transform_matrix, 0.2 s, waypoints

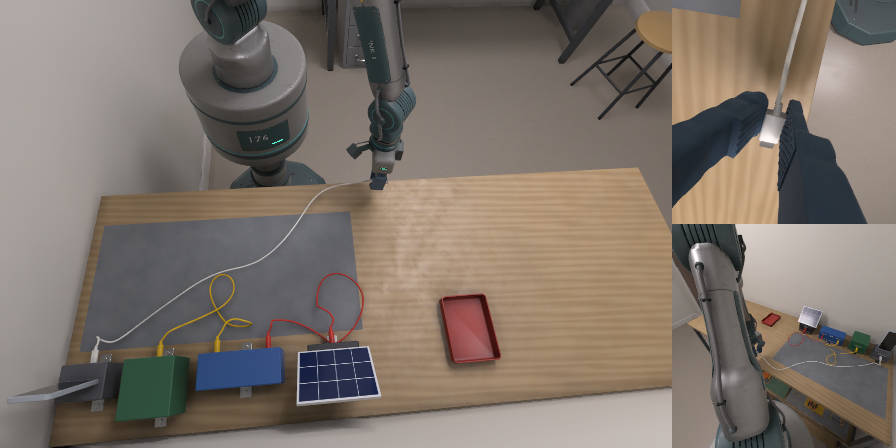R 414 242 68, 6 0 -100, -92 39 -5, 16. Base. Camera 821 -45 852, -37 17 -91, 33 94 4
matrix: -0.394 -0.917 0.057 0.414 -0.919 0.395 0.000 0.242 -0.023 -0.052 -0.998 0.068; gripper: 0.016
base: 0.000 0.000 0.000

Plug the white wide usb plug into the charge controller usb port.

matrix: -0.611 -0.782 0.126 0.454 -0.788 0.616 0.002 0.160 -0.079 -0.098 -0.992 0.105; gripper: 0.009
base: 0.000 -0.001 0.000
